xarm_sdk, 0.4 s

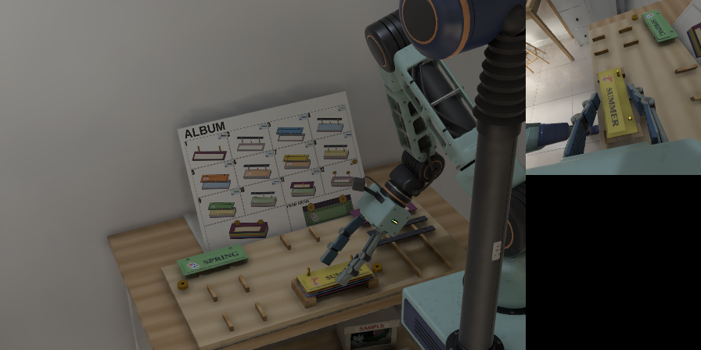R 393 148 74, -1 69 -73, 100 1 0, 64. Base. Camera -927 765 1214, 80 -28 -53, -36 -93 -5
arm.set_servo_cartesian([393.4, 148.5, 74.0, -179.9, -43.3, 90.5])
arm.set_gripper_position(393)
base.move(0.0, 0.0, 0.0)

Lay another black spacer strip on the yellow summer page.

arm.set_servo_cartesian([395.5, 143.8, 89.6, -179.9, -43.3, 90.6])
arm.set_gripper_position(146)
base.move(-0.2, -0.1, 0.0)
